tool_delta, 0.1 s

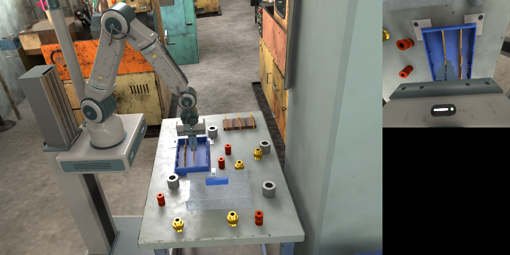R -71 726 1033, 0 100 -2, -100 0 2, 2. Base. Camera 796, -6 52 85, 99 11 0

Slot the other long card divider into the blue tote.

R500500504500500500498 B500500500
